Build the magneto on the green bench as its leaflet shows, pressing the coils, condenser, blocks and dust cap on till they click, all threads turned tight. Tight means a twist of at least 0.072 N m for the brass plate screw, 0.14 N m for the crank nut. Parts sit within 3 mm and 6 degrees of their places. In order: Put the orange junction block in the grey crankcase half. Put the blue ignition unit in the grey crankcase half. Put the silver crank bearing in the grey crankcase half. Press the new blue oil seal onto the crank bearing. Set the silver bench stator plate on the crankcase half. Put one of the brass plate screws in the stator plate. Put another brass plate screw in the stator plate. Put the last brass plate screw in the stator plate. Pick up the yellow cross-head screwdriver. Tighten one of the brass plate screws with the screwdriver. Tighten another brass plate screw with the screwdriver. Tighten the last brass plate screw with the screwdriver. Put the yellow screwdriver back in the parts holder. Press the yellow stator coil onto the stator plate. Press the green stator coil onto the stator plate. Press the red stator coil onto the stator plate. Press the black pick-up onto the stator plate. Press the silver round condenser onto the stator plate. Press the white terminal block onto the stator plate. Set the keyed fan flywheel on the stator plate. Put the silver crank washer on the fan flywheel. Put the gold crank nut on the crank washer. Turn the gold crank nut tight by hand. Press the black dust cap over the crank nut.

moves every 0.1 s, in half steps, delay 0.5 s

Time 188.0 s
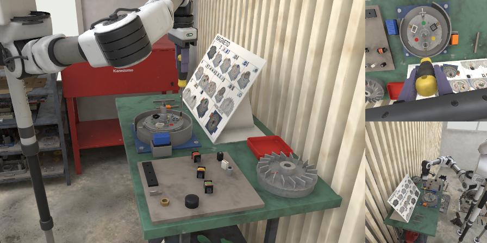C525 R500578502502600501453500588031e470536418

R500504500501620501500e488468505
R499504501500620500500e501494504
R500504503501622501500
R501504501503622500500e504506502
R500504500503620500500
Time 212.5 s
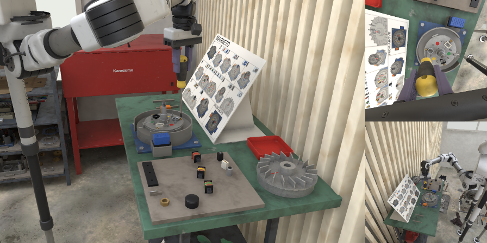C525 R500578502498600500433499425031e468530418

R500500500500382500500e496488498
R500500500500380500500
R499498499500380500500e499494501
R500500500500382500500e500500500
R500500500500382500500e497492500
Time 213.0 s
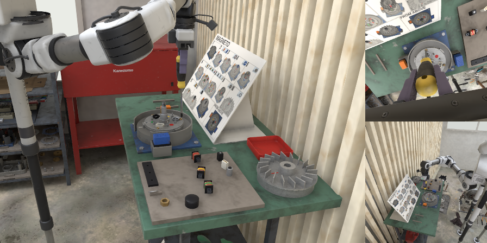C525 R500578502498600498533499406031e471535419

R500500500500380500500e499498499
R500500500500380500500
R500500500500382500500e497500497
R500500500500382500500
R500498500499382499500e499500499
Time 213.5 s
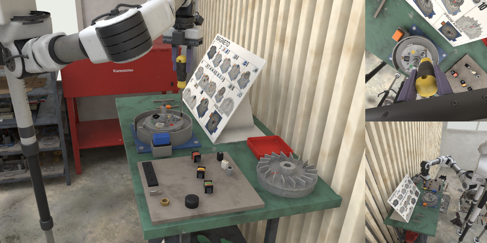C525 R500578502500600498599500484031e471535419

R500500500500380500500e497498497
R500500500500382500500
R500498500500382500500e496498496
R500500500500380500500
R500500500499388499500e499504496
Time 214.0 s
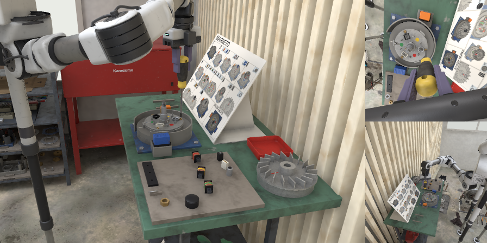C525 R500578502502600498562500579031e471536419

R500510500500428500500e497498497
R500516500500480500500e492482497
R500514500500542500500e490474498
R499506501500590500500e491472502
R500506500501614501500e494478505
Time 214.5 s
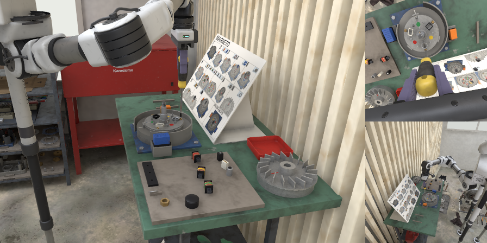C525 R500578502502600501462500592031e470537418

R500506500501620501500
R500506500501620501500
R500506500501620501500e498490504
R501506501501620501500e501500501
R501506501503620500500e506510503
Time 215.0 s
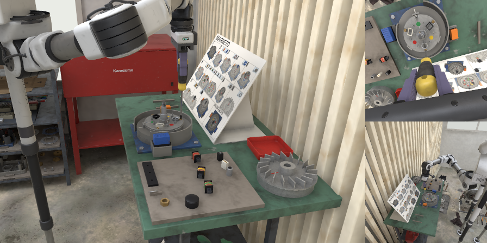C525 R500580502502600499501501600031e468531418

R500506503501620499500e501502501
R500506503501620499500e503506500
R501506501503620500500e500500500
R501506501503620500500e497498497
R501506501501620499500e500504497
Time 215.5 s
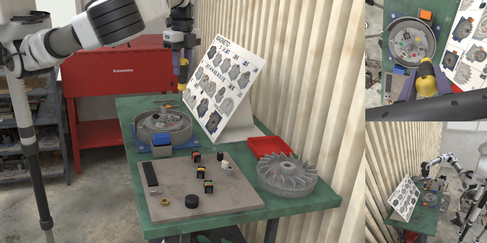C525 R500580502501600497588501548031e467527419

R500506503501620499500e500508494
R501506501501620499500e502510496
R501506501501612499500
R501506501501574499500
hold
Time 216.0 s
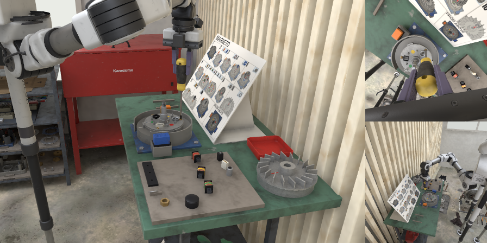C525 R500580502498600497584500446031e468526420

hold
R503504500501502499500
R501504501501510499500e504516496
R501504501501548499500e507526493
R501504501501588499500
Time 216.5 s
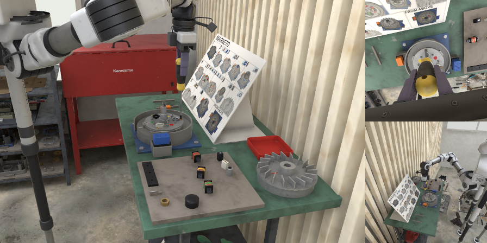C525 R499580502497600498526499403031e467525420

R503504500501612499500e499508493
R501504501501610499500e497504494
R503504500501572499500
R503504500501530499500
hold
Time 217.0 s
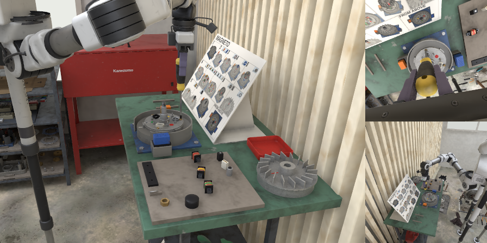C525 R499580502497600499494499400031e467527419

R501504501
R501504501500510497500
R501504501500548497500e504516496
R503504500501590499500
R503504500501612499500e497504494
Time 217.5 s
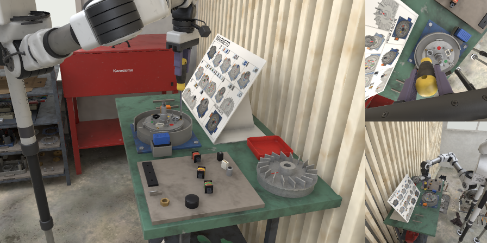C525 R500580502497600501445499416031e467526418

R501504499501610499500e497504494
R501504501500574500500
hold
R501504501500510500500
hold
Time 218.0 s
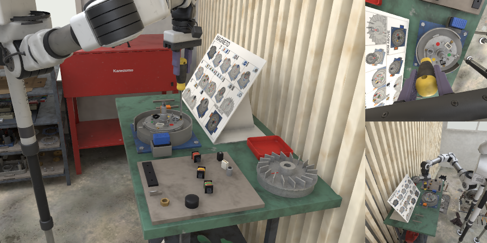C525 R500580502498600501411499454031e466527418

hold
R501492499500504500505
R500482503500500500500
R488468519499482499500
R473458544496462496500
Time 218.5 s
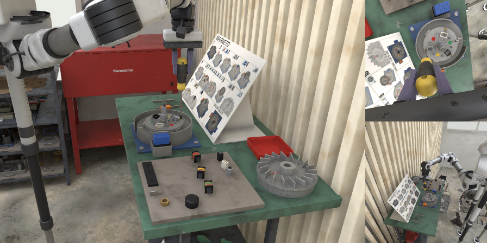C525 R500580502499600501401499484031e466527418

R461478561493444495500
R455494572492434497500e539502560
R449502572492430497500
R446502571493430495500
R445500570495430494500
R443500569497432494500
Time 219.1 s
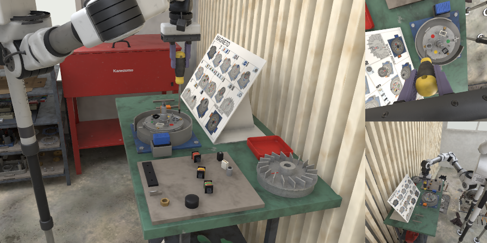C525 R496574508501600500406500466031e469523424

R444500563497432494500
R444502560498430491500e523508558
R445502556498430491500e522512556
R446502553500432492500
R448500550502432493500
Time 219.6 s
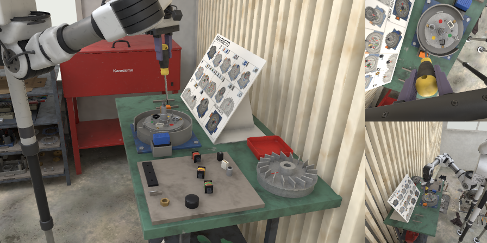C525 R482574526507600495444500417031e478524441

R450502549502430493500
R453504546502430493500
R457504545503432492500
R460506542505432493500
R463508542505430493500e516534529
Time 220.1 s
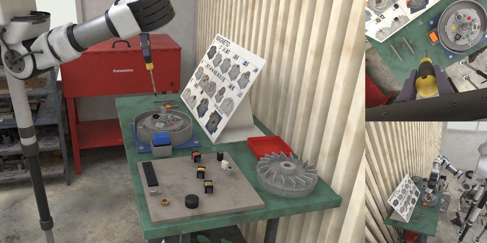C525 R468575541516599501504500400031e482526455

R469514543506430495500
R473518541509432495500
R479526539509432495500
R484534539507430496500
R493548534509430498500
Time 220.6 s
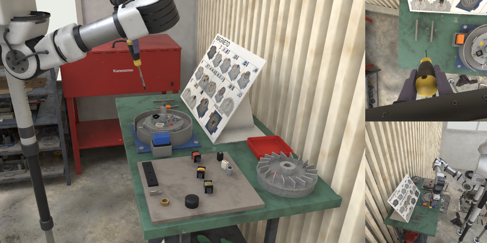C525 R456576553517598514562500422031e485531465

R502558528509432498500
R508562514507444499500
R513560502504460499500
R511548479503478500500e500550465
R507536458
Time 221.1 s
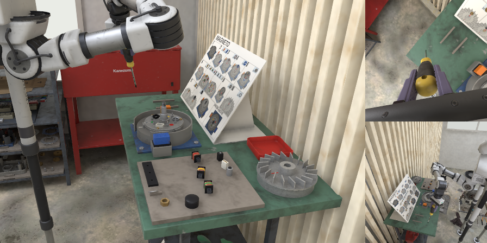C525 R450583564507596528596500474031e489544468

R506534445
R507546437
R507556439
R506552448
R505552452496500498500
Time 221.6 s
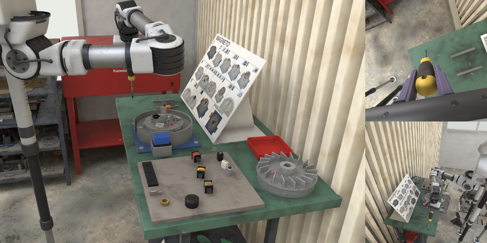C525 R452597564496594535599500511031e489559460

R506556456
R506560462
R504562466
R502564473
R501564477497500500500
